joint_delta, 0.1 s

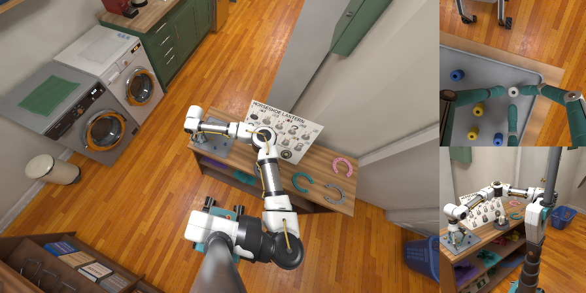R joints 93 -12 -101 78 94 -79 23, 502 257 45, 0 0 -100, 39 92 0, 27, tips 0 -20 199, 17 10 199, -17 10 200. Torso joints 371. Base. Camera 59 14 1014, 40 10 -91, 25 -97 0

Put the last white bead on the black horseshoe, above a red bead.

R481499486496484513501501t500500500i500500500m500500500
